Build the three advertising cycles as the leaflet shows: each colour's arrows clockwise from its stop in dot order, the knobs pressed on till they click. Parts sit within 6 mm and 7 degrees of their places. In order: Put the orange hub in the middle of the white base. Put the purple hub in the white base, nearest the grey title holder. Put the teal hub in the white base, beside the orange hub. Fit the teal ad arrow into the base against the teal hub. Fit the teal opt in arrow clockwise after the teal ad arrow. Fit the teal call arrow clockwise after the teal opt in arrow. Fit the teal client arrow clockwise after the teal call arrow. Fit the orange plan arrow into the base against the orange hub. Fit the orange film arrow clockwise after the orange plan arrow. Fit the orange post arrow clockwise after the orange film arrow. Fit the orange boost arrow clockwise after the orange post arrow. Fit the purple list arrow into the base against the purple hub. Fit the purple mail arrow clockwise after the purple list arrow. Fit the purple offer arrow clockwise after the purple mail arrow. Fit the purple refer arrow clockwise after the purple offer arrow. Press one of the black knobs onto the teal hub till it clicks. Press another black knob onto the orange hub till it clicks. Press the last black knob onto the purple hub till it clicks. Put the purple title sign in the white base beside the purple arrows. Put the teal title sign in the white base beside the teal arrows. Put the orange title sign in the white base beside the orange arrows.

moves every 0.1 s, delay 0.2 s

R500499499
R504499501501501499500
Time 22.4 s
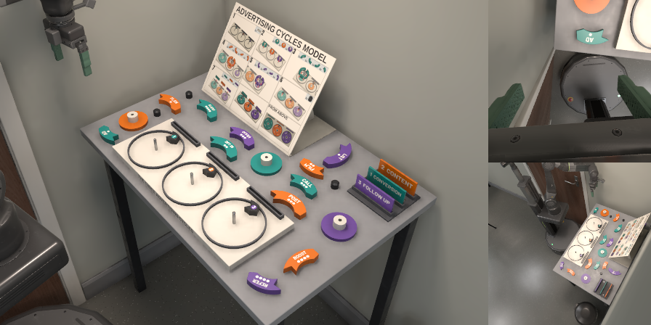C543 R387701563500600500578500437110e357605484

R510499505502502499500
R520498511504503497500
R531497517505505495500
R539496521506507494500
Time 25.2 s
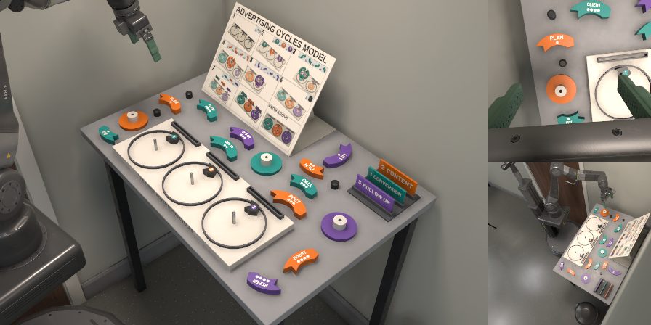C543 R438698578521597516561500420110e378610495

B537446476
B538444475
B538445475
B537447477
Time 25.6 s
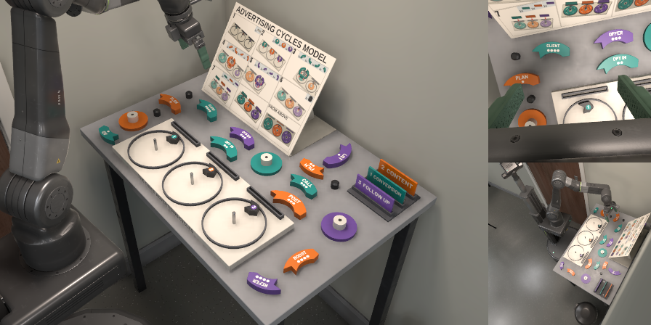C543 R474698569522597514555500417110e407610490

B534452479
B530457481
B526464483
B520472487
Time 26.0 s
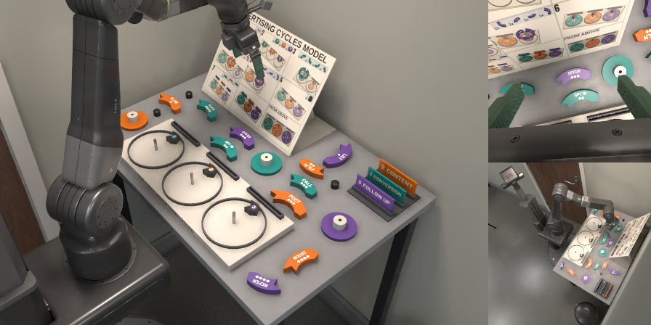C543 R508698558522597513549500413110e437610484

B513482492
B506491496
hold
hold
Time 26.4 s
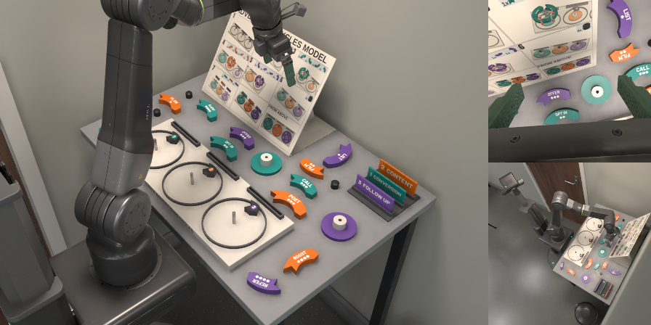C543 R525698551523597512546500411110e454610479

hold
hold
hold
hold
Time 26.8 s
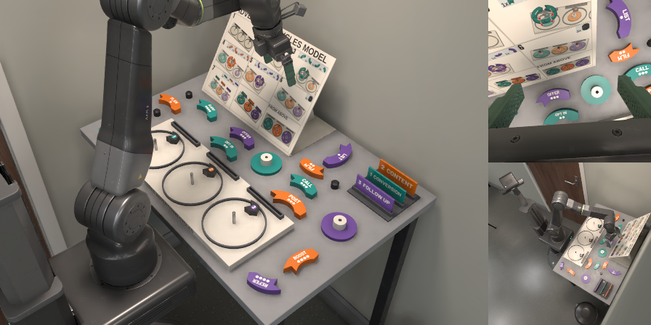C543 R525698551523597512546500411110e454610479

R491499501500501500460
R480499504499503501460
R463499507499506502460
R450499510499508503500
R443499512499509504460
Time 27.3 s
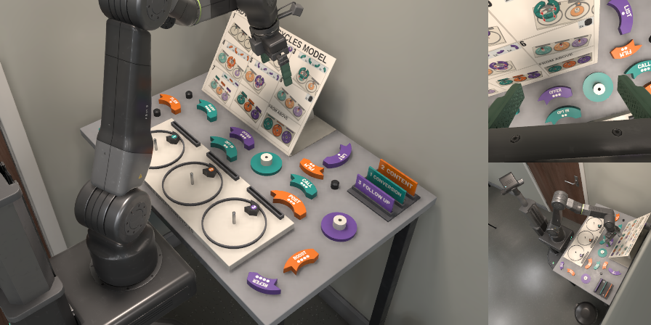C543 R521698552523597511544500410110e453610479

R442499513499510504472
R442500513499510505500
R441500512499510505500
R441502513499510505500
